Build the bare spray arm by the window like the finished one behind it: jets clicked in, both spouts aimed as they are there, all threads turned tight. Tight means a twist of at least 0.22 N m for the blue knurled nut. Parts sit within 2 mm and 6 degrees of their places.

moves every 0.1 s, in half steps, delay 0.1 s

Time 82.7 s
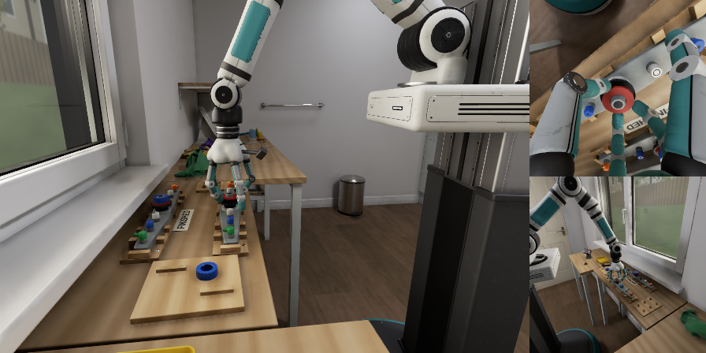C514 R476558428500600500401500488042t500472646i589471645m517524646r483524646l411471645e529407428

R503478501t500492500i508497496m504505500r495506500l492497496
R503462497500488500500t500488500i515495491m506508500r494508500l487496492
R501450491500474500500t500488500i516495490m507510500r493510500l487496492
R500454477500466500500i514496490m505507500r495507500l487496491
R500464464500462500500i510497492l488496491
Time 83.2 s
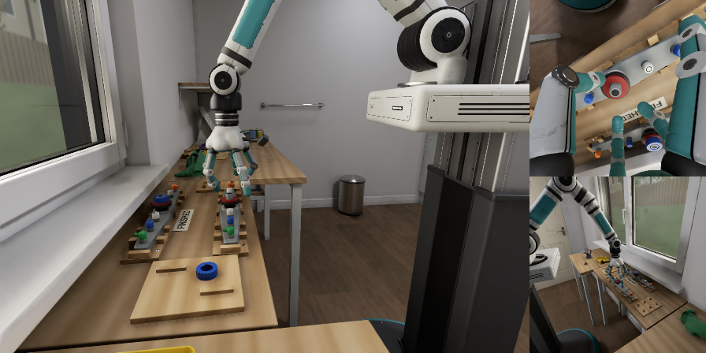C514 R476549427500600500403500475065t500459646i603467637m523532646r477532646l399468639e533402427

R501478468500472500500i507498494l490496492
R502490480500486500500i505498496
R501494491
Rl499500499
hold
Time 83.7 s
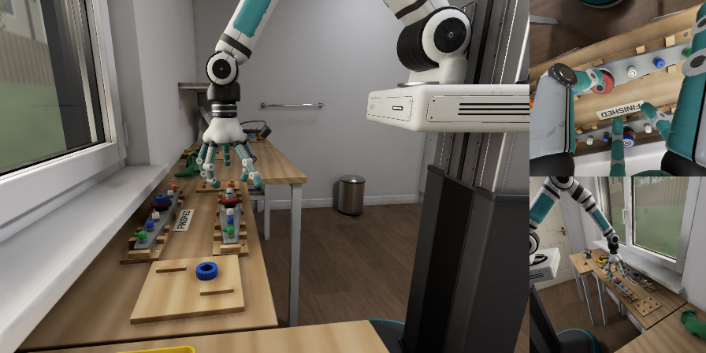C514 R476545420500600500409500459070t500457646i612464629m525535647r475535646l388463630e536400423

hold
Rt500498501i499500501m502502501r499502501l501500500
Rt500486504i493502506m508511504r492511504l506502505
Rt500470504i483506512m518525503r482524503l515505510
Rt500463501i477508515m524533500r476533500l520507512
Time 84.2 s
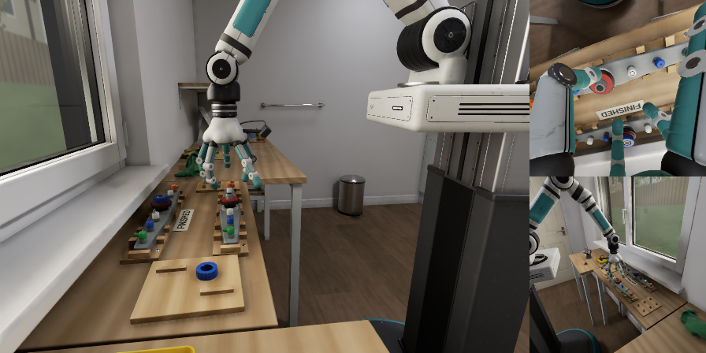C514 R476545420500600500409500459085t500449649i609464632m529540649r471540649l394466635e536400423

Rt500469497i479507512m521528497r479528497l517506509
Rt500480496l510503504
Rm505507497r495507497l502500499
hold
Rl497499497
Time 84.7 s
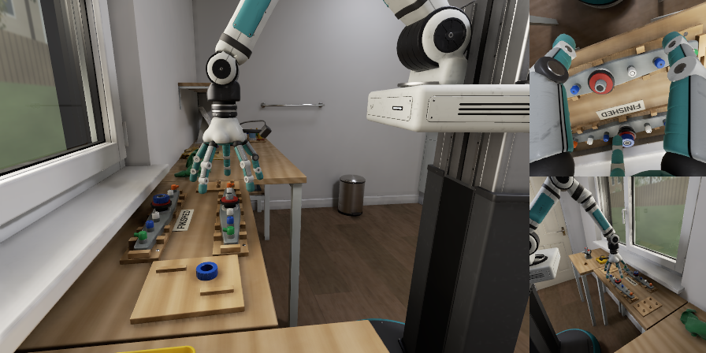C514 R476545420500600500409500459159t500411647i586472646m553572647r447572647l417473649e536400423

Rt500506500i498501500m499499500r501499500l499500498
R501500497t500511500i494502500m497496500r503496500l504501499
R502500495499498498500t500511500i492503500m495493500r505493500l508503500
R502500489t500509500i490503500m494492500r506492500l510503500
R500500483498496501500t500506500i490503500m494492500r506492500l510503500
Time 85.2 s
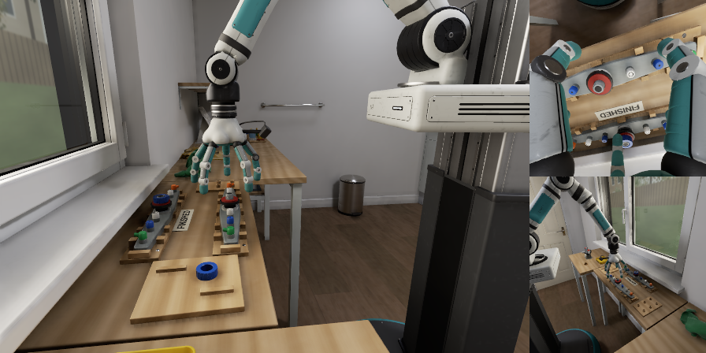C514 R476545419501600500409501458147t500421647i579475647m549567647r451567647l421474647e536400423

R500502477499490503500t500505500i490503500m494492500r506492500l510503500
R500502470500484500500t500504499i490503499m493491499r507491499l510503499
R501502466500478500500t500504500i490503500m494491500r507491500l510503500
R501504461500472500500t500505500i489503500m494491500r507491500l510504500
R501504461500470500500t500507500i489503500m494491500r506491500l510504500
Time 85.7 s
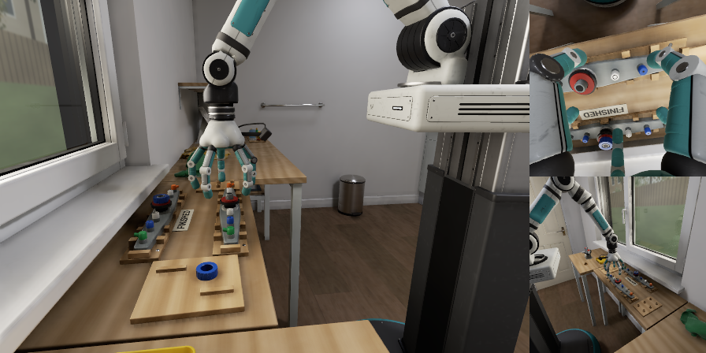C514 R476546411500600500416500445121t500429647i564479647m539554647r461554647l436479647e535401419

R501504461500470500500t500508500i489504500m493491500r507491500l511504500
R501504461498468501500t500508500i489504500m493491500r507491500l511503500
R501504460498468501500t500508500i489504500m493491500r507491500l511503500
R499504460500470500500t500508500i489504500m493490500r507490500l511503500
R499504460500470500500t500508500i488504500m493490500r507490500l511504500
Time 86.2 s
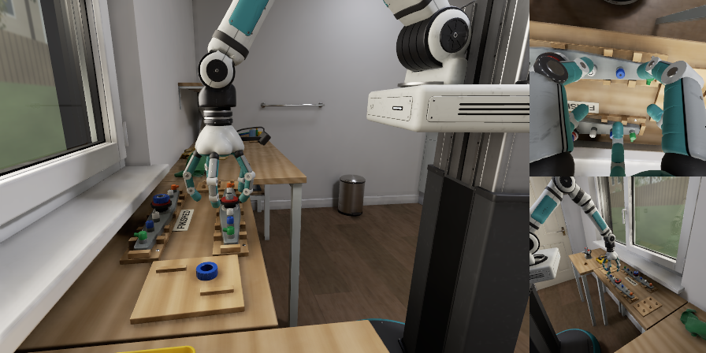C514 R476548400501600500434500425095t500439647i550484647m531542647r469542647l450484647e534403413

R501504460498468501500t500509500i488504500m493490500r507490500l512504500
R501504461498468501500t500510500i489503500m493491500r507491500l512504500
R499506462500470500500t500511500i495501500m497496500r503496500l505502500
R499506462500470500500t500512500i496501500m497496500r503496500l505502500
R501506461500468500500t500512500r501498500
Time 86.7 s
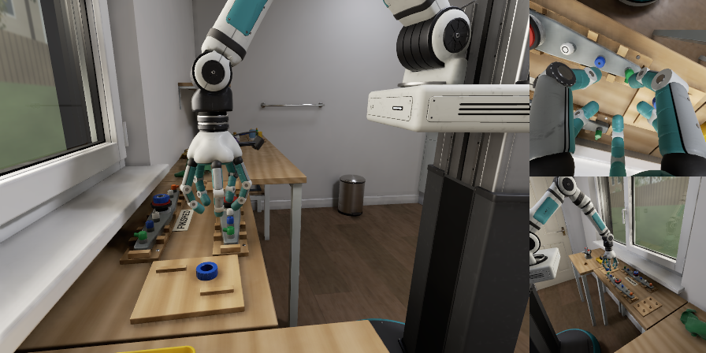C514 R475550388501600500463501407063t500455647i534489647m522529647r479529647l465489647e533405407

R501506460498468501500t500503499i495502499m496495499r503495499l506502499
R501506461498470501500t500507497i487504495m492489495r508489495l513504495
R501506461500470500500t500503500i500501500m500501500r500500499l500500499
R501506461500468500500t500507499i495502498m497496498r503496498l505501498
R501508461500468500500t500511497i490503496m494492496r506492496l509503496
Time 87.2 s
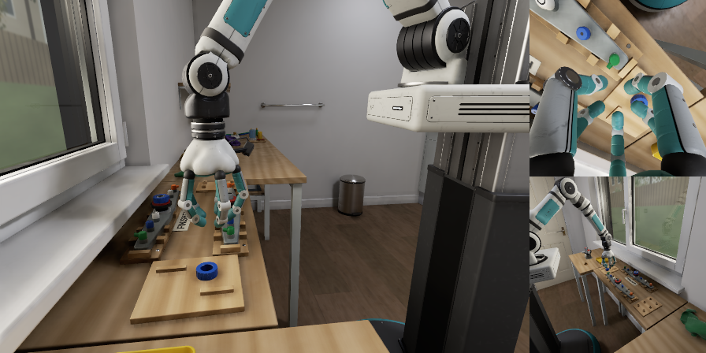C514 R475552376501600500492501400045t500466646i527491645m517523645r483523644l473491645e532408401

R499510462498470501500t500499501i505498502m503504502r497504502l495498502
R499510462498470501500
R499510462501470502500
R502512463500470500500m503504501
R501514468498478501500
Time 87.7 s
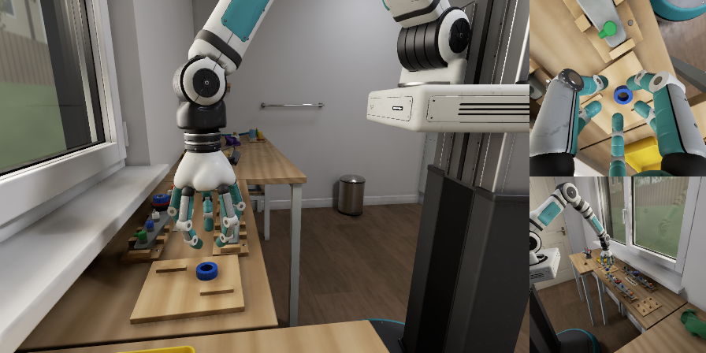C514 R475556365500600501522501403051t500466647i531490647m520527647r481527646l469490646e532413394

R502514476498486501500
R500512483500490500500
R500512489
R502510495
R502504499
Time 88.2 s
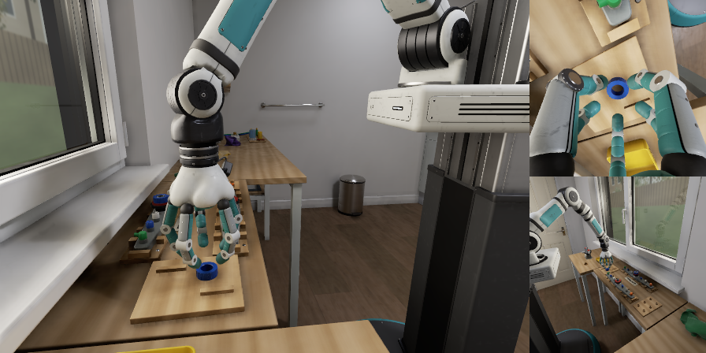C514 R474560359501600501533500406053t500466647i532489647m520528647r480527646l468489647e530417390

R503500501
hold
hold
R503520503498500501500t500503500i497501500m499498500r501499500l502501500
R501538504t500506500i494502500m497496500r503496500l505502500
R501534504
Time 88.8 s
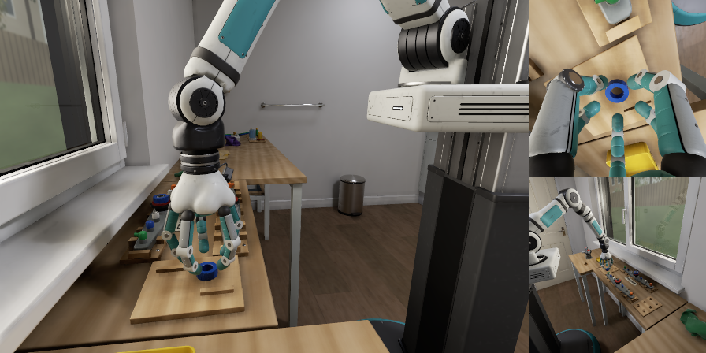C514 R475564359501600500533500405051t500467647i531490647m520527647r480527646l468490647e529419390

R501520502t500506500i494502500m497496500r503496500l505502500
Rt500506500i494502500m497496500r503496500l505502500
R503500501t500506500i494502500m497496500r503496500l505502500
Rt500506499i494502499m497496500r503496500l505501500
Rt500506499i494502499m497496500r503496500l505501500
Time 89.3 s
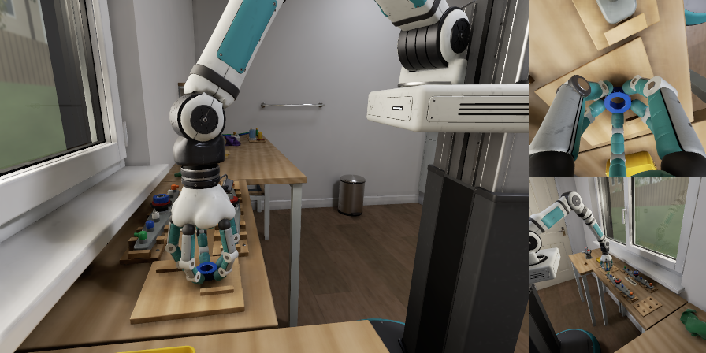C514 R474568359501600500533500405035t500476647i523493647m515521647r485521647l476492647e527423389

Rt500501500i498500500m497496500r500500499l501500500
Rt500505498i492502497m496494497r504494497l507502497
Rt500510495i485505492m492489493r508488493l514504493
Rt500514492i480507488m489485489r512484490l519506489
hold
Ri482506490
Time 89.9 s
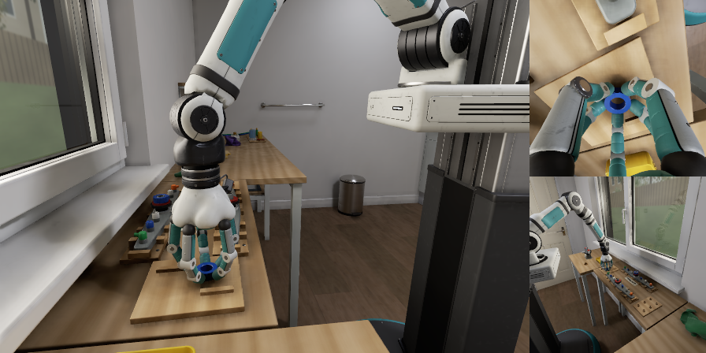C514 R474568359501600500533500405031t500479647i520493647m513519646r485520646l478492647e527423389

Rt500512494
Rl517506491
R501494502
R501484502
R503470503501498502500
R503448514501492502500
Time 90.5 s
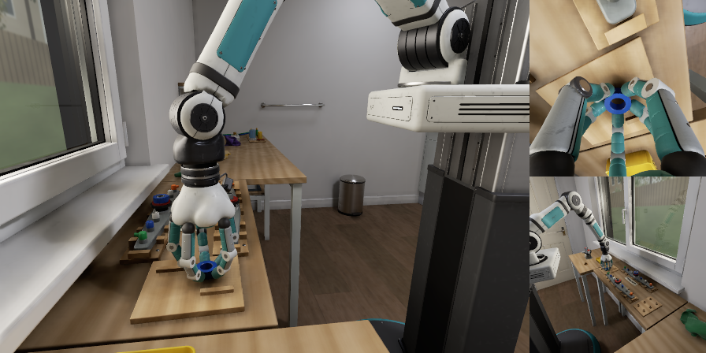C514 R474567359501600500533500405031t500479646i520493646m513519646r486520646l478493646e528422389

R503428527500482500500
R503426552500472500500m491484491r511484491l517507491
R504434573500464500500
R505446587499460498500
R507458593500458500500
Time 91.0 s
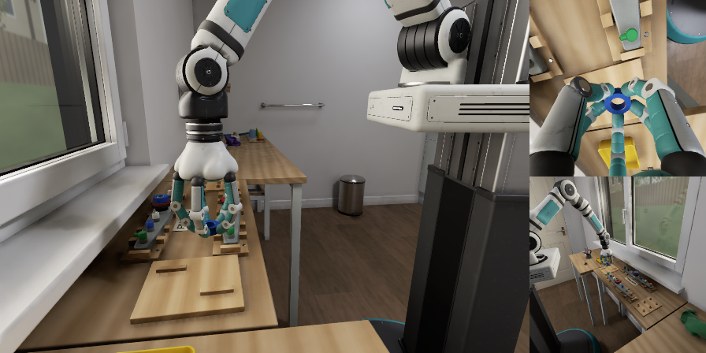C514 R475550370499600500552500414031t500479646i520493647m514519646r486520646l478493646e534408398

R506468597500458500500
R507474599502460499500
R506482602502460499500
R506486602500458500500
R506490602500458500500
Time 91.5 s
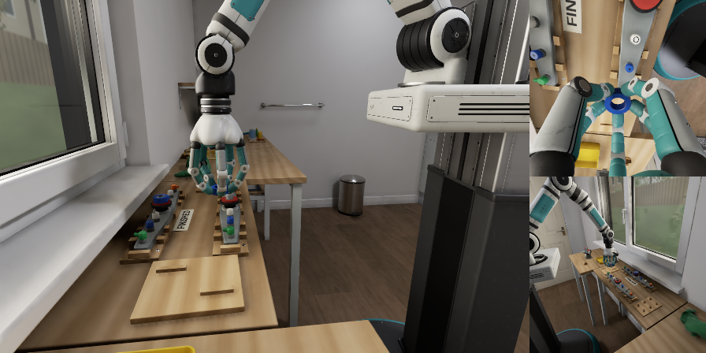C514 R476542397500600500581500441031t500479646i520493647m514519646r486520646l478493646e538399412

R506494602502460499500
R505498594503466501500
R506502585500472500500
R505502562500484500500i483507490m490485491r510484490l517507490
R502502537500494500500
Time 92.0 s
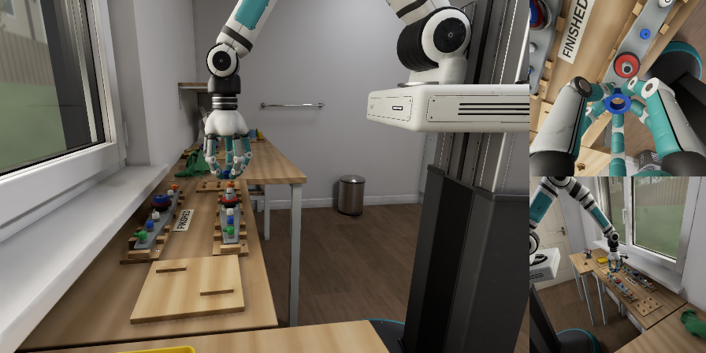C514 R477541423500600499596500472031t500479646i520493647m514519646r486520646l478493646e539397425

R503502516
R502500506503500501500
R503498501
hold
R501502502
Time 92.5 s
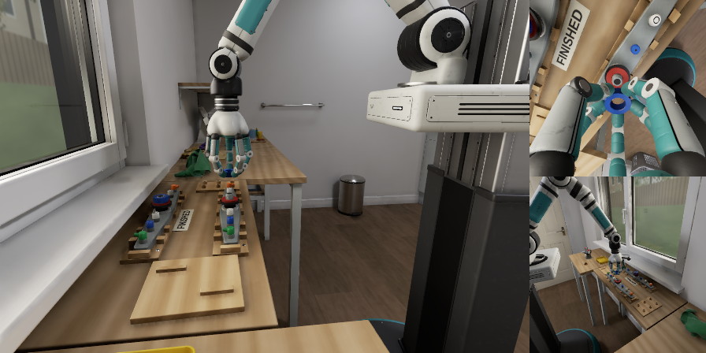C514 R477541428500600500597500475031t500479646i520493647m514519646r486520646l478493646e539398427

R499520503
R499538503
R499544503
R501542504
R503532503
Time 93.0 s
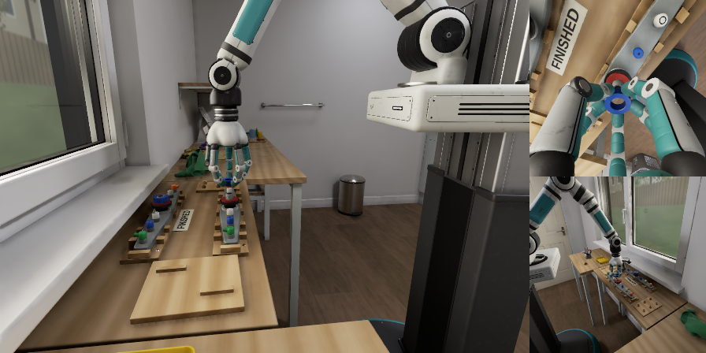C514 R476549428500600500597500475031t500479646i520493647m514519646r486520646l478493646e534402427

R503520501
R503512501
R503508501500504500500
R503504501500530500500
R503500501498560501500
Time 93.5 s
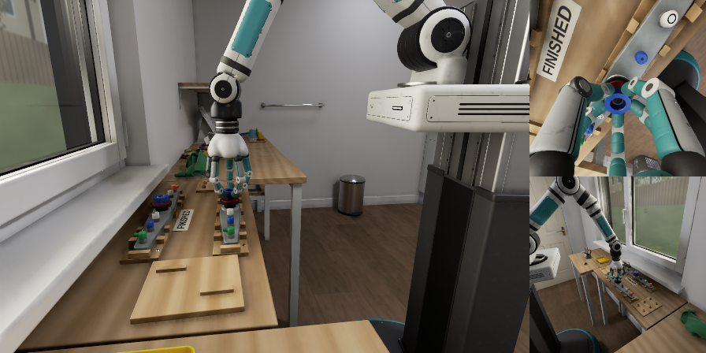C514 R476555429500600500596500473031t500479646i520493647m514519646r486520646l478493646e530406427

R503498501498582501500i483508490r509483491
R503498501500596500500
R503498501500600500500
R503498501500600500500
R503498501500600500500
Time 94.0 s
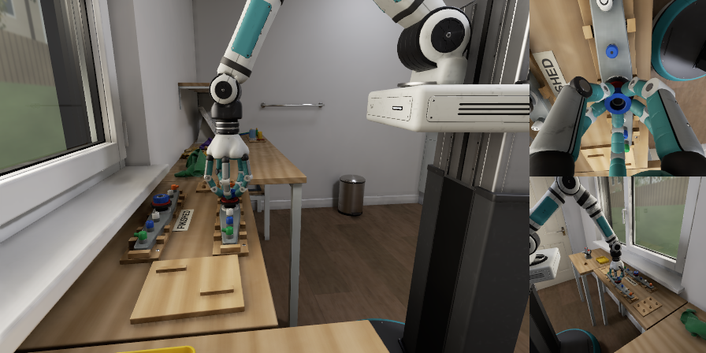C514 R476555429500600500550500413031t500479646i521493647m514519646r486520646l478493646e530406428

R503498501500600500500
R503498501500600500500
R503498501500600500500
R503498501500602500500
R502498499500602500500
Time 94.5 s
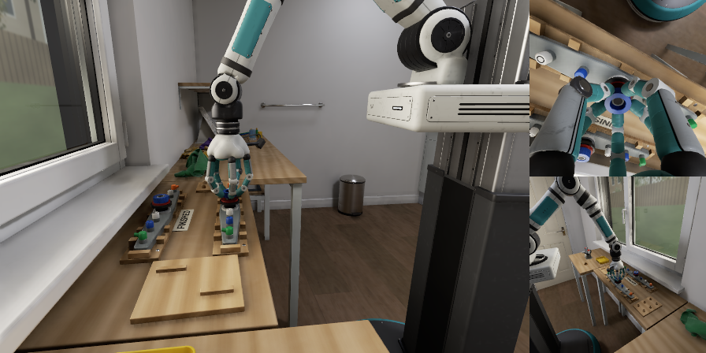C514 R477555428500600500457500410031t500479646i521493647m514519646r486520646l478493646e530406427

R502498499500600500500
R503498501500600500500
R501498502500600500500
R501498502500600500500
R500500500500602500500
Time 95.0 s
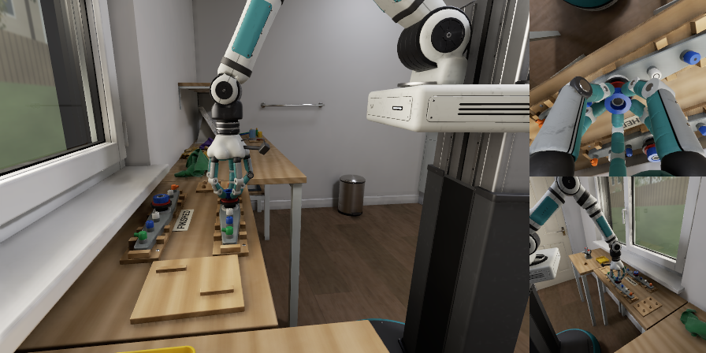C514 R477555428500600500401500484031t500479646i521493647m514519646r486520646l478493646e530406427

R500500500500602500500
R501498502500600500500
R501498502500600500500
R501498502500600500500
R503498501500600500500
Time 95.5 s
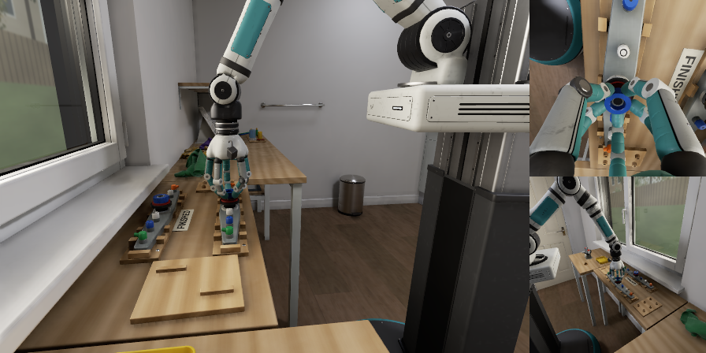C514 R476555428500600500424500565031t500479646i520493646m514519646r486520646l478493646e530406427

R503500501500602500500
R501498502500604500500
R501498502500604500500
R501500502500604500500
R501498502500606500500
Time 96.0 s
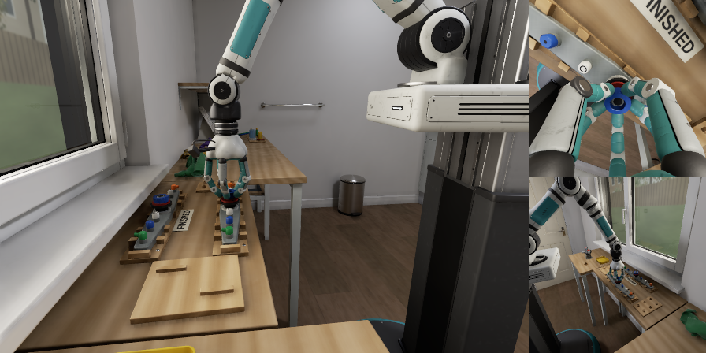C514 R476556428501600500522500597031t500479646i520494646m514519646r486520646l478493646e530406427

R503498503500606500500
R503498503501604502500
R503498503500586500500
R503498501500562500500
R501498502500536500500
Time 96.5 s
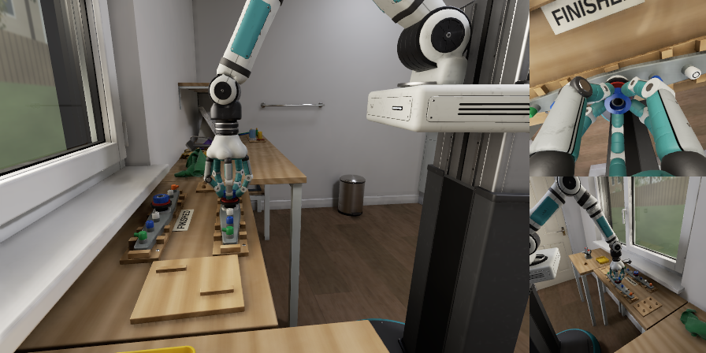C514 R476556428500600500592500538031t500479646i520494646m514519646r485520646l478493646e530406428

Rm491484490l517508490
R503498501
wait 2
R503496501t500507497i490505495m494490495r506490495l510505495
R504494501t500501499i498501499m499498499r501498499l502501499
R504494501500496500500t500499500i501500500m500501500r500501500l499500500
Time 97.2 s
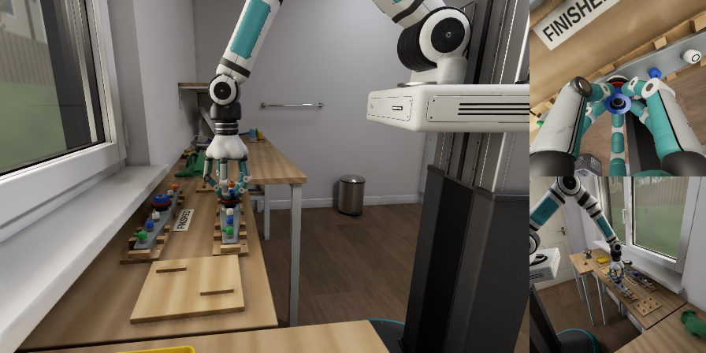C514 R476556428501600500597500523031t500479646i521494647m514519646r485520646l478493646e530406427

R503496501500486500500
R501496502500468500500t500499500m500500499r499500500
R501496502500446500500i501500500m501500500r500500499l499500500
R503498501500422500500t500496499i504498499m503502499r498503499l497499499
R503498501498404501500t500493500i506497500m504504500r497505500l495498500
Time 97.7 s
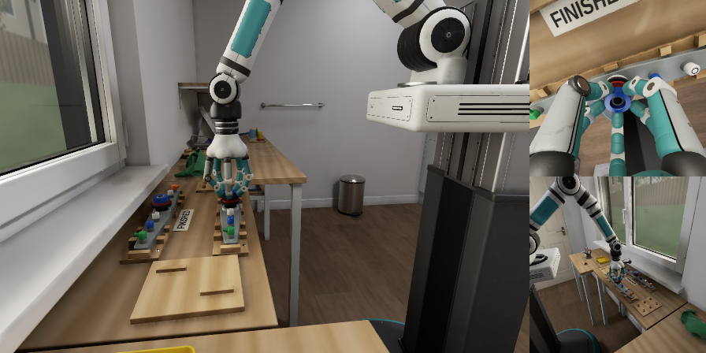C514 R476555428501600500588499547035t500476647i522493647m515521646r484522647l476492647e530406427

R503498501498398501500i505498500m503503500
R501498504500396500500t500497500m501501500r499502500l498499500
R503500501500394500500r501499500
R503500501500396500500
R503498501500398500500
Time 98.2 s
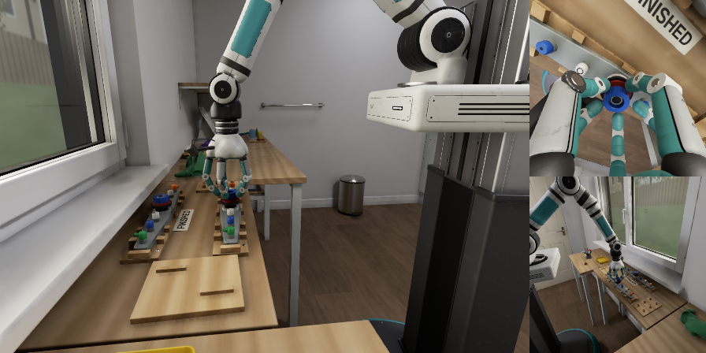C514 R476555428501600500511500599045t500470646i528491647m518524646r482526646l472491646e530406427

R501498502498398501500
R501498502498400501500
R503498501500400500500
R503498501500400500500
R503498501500400500500
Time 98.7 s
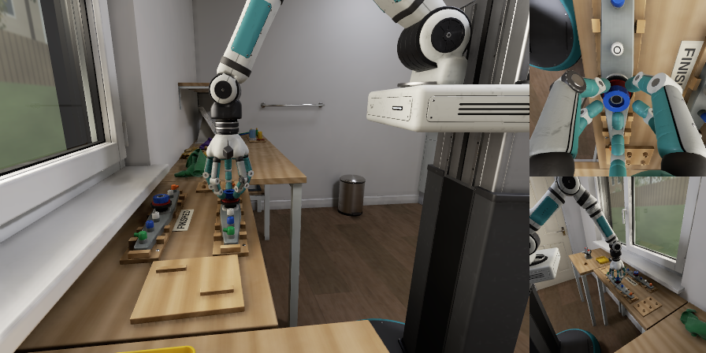C514 R476555428500600500424500565044t500471646i528491647m518524646r483524646l472491646e530406427

R501498502500400500500
R501498502500400500500
R503498501500400500500
R503498503500400500500
R503498501500400500500
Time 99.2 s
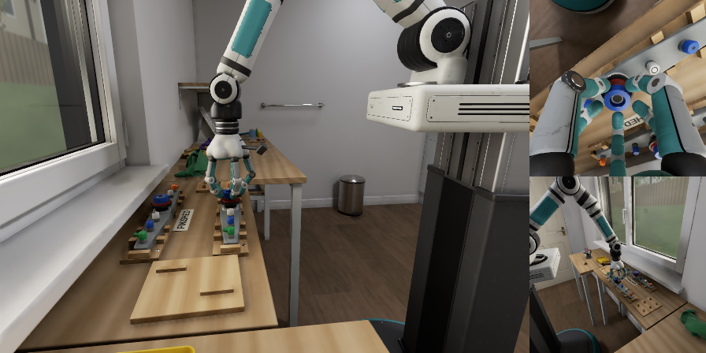C514 R476555428500600500403500475044t500471646i528491647m518524646r483524646l472491646e530406427

R501500502500400500500
R501500502500400500500
R503498501500400500500
R503498501498400501500
R503498501498400501500
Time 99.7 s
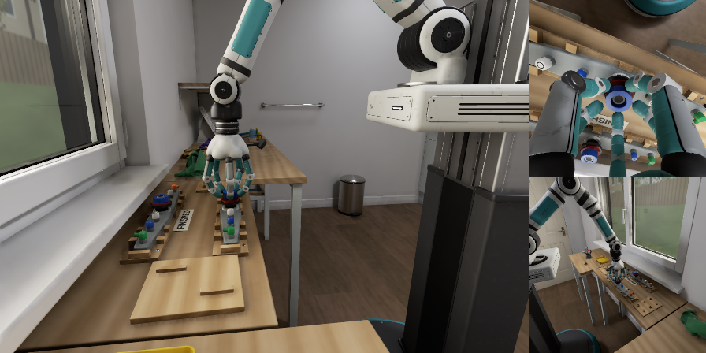C514 R476555428500600500457500410044t500471646i528491647m518524646r483524646l472491646e530406427

R501498502500400500500
R501498502500400500500
R503498501500400500500
R503498501500400500500m500500501
R503498501500400500500
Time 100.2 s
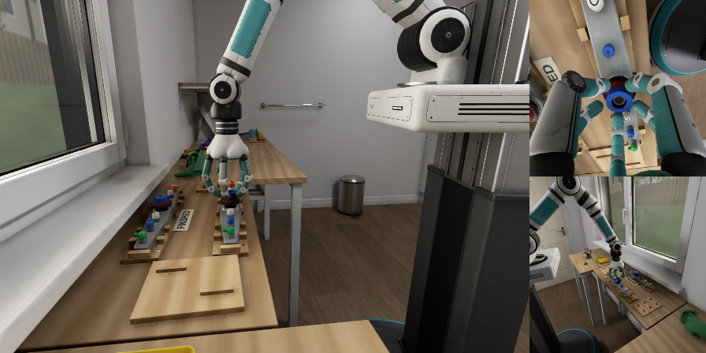C514 R476555428500600500558500418044t500471646i528491647m518524646r483524646l472491646e530406427

R503498501500402500500
R503498501500432500500
R503498501498472501500
hold
hold
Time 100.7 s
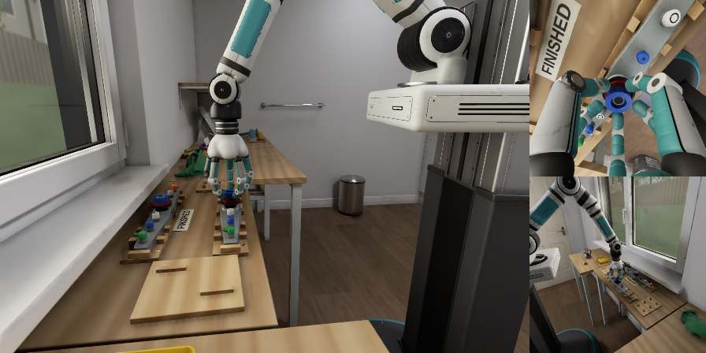C514 R476555428501600500597499475044t500471646i528491647m518524647r483524646l472491646e530406427

R501500504501504502500i499500500m499499500
R501500504501508502500t500503501i495501500m497496500r502497501l503501501
Rt500504501i495502500m496495500l504501501
R503498501500504500500t500504500i495502499m496495499r503496500l504501500
R503498501500504500500t500506500i494502500m496495500r504495500l506502500
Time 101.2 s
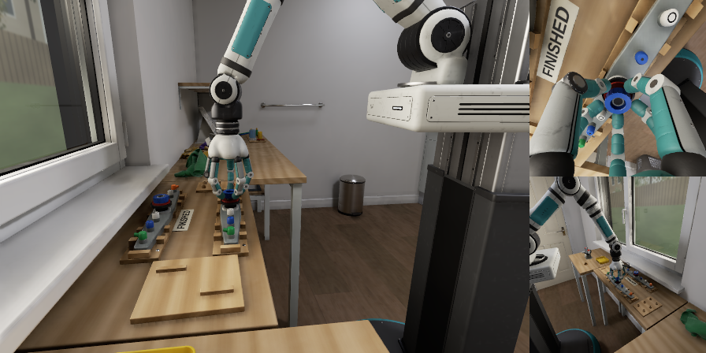C514 R476555428500600500596500471039t500473647i525492647m516521647r484523647l473491647e530406428

Rt500506500m499499500r504495500l506502500
R501498502500504500500i499500500m500500499r501499499l501501499
R501500502500510500500t500503498i495501497m496494497r504494497l505502497
R503502501500532500500t500507495i488504493m491488492r508488492l512504493
R503502501500560500500t500511493i482506490m487483489r511482489l519505490
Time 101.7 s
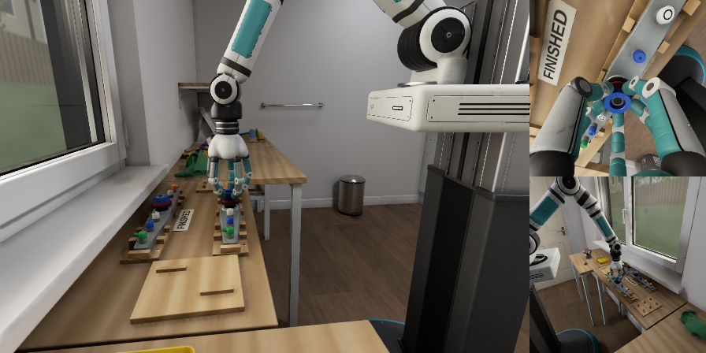C514 R476555428500600500595500468033t500477648i522493647m515520647r486521648l476493648e530406427

R503500501500582500500t500513493i482507490m487484489r511482489
R501498502500596500500t500512494m487485490
R501498502500600500500l518506491
R501498502500600500500
R503498501500600500500m488485491
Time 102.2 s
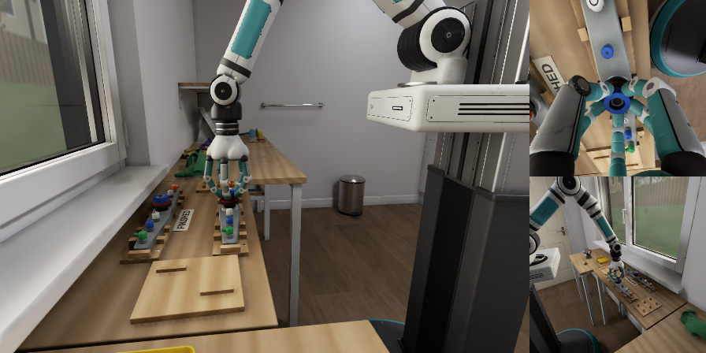C514 R476556428500600500552500414030t500478646i521493646m513518646r487520646l478492646e530406427

R503498501500602500500
R501498502500602500500
R501500502500600500500
R501500502500600500500
R501498502500600500500
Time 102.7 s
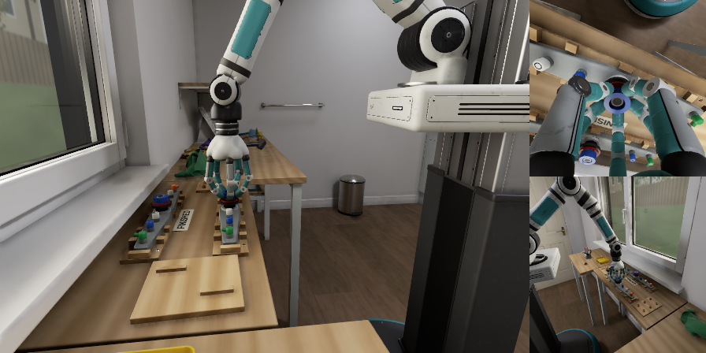C514 R476556428500600500450500413030t500478646i521493646m513518647r487520646l478492646e529406427

R503498501500600500500
R503500501500600500500
R503500503500600500500
R503498503500602500500
R503498503500602500500
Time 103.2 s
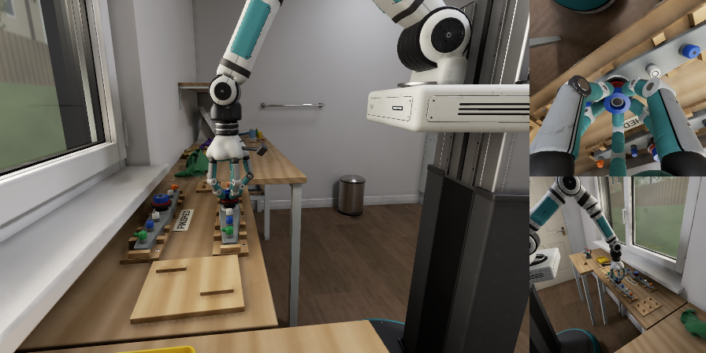C514 R476556428500600500400500491030t500478646i521493646m513518647r487520646l478492646e529406427

R501500504500600500500
R501500504500600500500
R503498503500600500500
R503498503500600500500m488485490r510483491l517507491
R503500501500600500500
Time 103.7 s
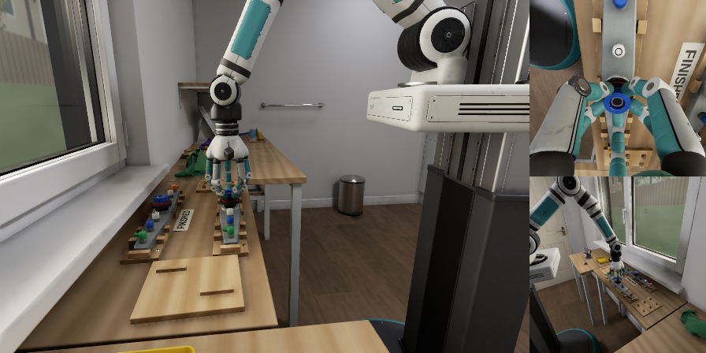C514 R476556428500600500437500577030t500477646i521493646m513518647r487519646l478492646e529406428

R503500501500602500500
R503498501500602500500
R503500501500600500500
R503500501500600500500
R503498501500600500500
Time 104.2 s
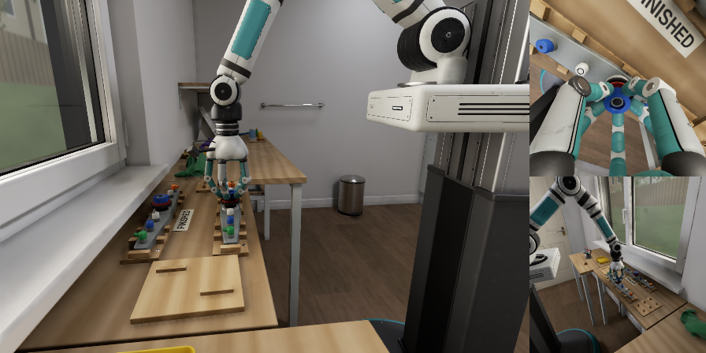C514 R476556428500600500528500596030t500478646i521493646m513518646r487520647l478493646e529406428

R503500501500600500500
R503500501500600500500
R501498502501586502500
R501500502501558502500
R502500499500530500500
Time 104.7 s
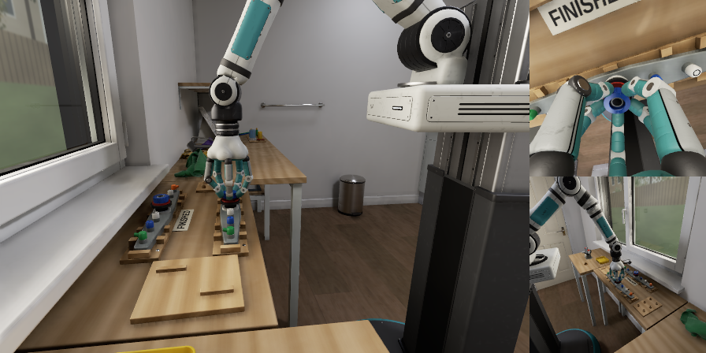C514 R476556429500600500591500542030t500478646i521493646m513518646r487520647l478493646e529406427

R503498501500512500500
hold
hold
R501496502t500510495i486506492m490488492r508486492l514505493
R501494502t500504499i495502498m496495498r503494498l506502498
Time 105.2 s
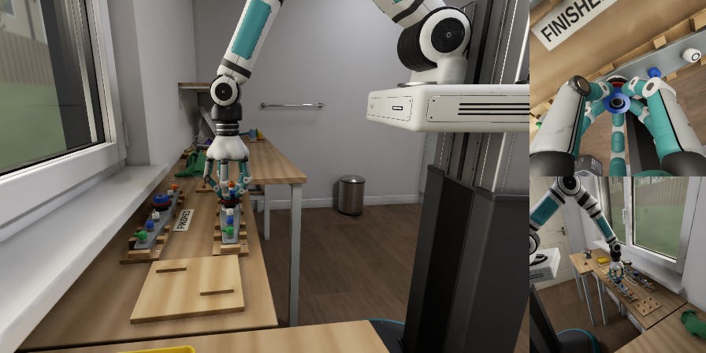C514 R476556428500600500597500522030t500478646i521493646m513518646r487519647l478492646e529406427

R501494502498494501500t500499500i501500500m501500500r500501500l499500500
R503496501498484501500
R503498501500468500500t500499499m500500499r500501499
R503496501500448500500i500500499m500500499r500500499l500500499
R503498501500424500500t500498499i502499499m501502499r499502499l498500499
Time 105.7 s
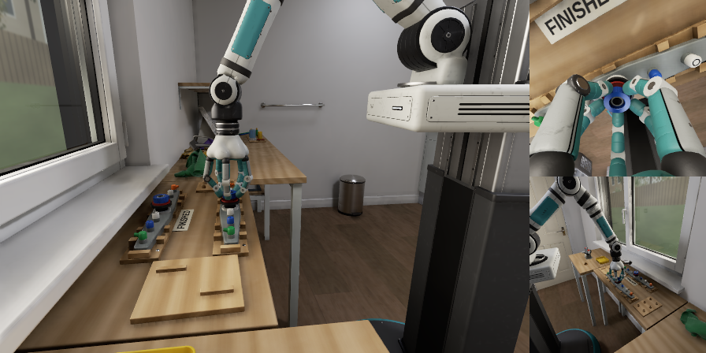C514 R476556428500600500594500535034t500475646i523493647m514519647r486521647l476491647e530406428

R501498502500408500500t500495500i505498500m504505500r497504500l495499500
R503498501500402500500t500494500m503504500r497503500
R503498501500400500500t500497500r498502500l498500500
R503498501498400501500t500499500
R501498502498400501500t500501501
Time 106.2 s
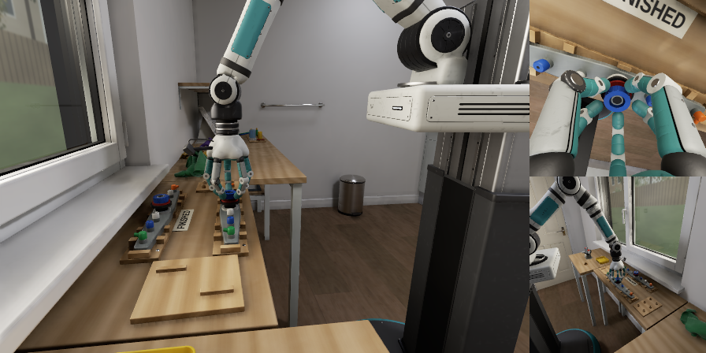C514 R476556428500600500544500590043t500470646i527491646m517523647r483524647l472491647e530406427

R501498502500400500500
R503500501500400500500
R503500501500400500500
R503498501500398500500
R503498501500396500500
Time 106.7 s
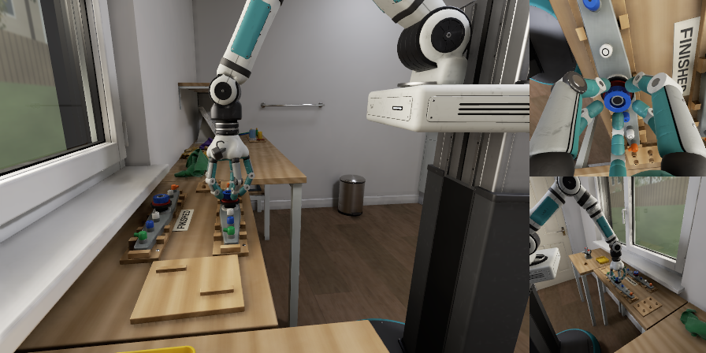C514 R476556428500600500443500582044t500471647i528491647m517524647r483524647l472491646e530406427

R503498501500394500500
R501498502500394500500
R501498502498396501500
R503498501500396500500
R503498503500396500500
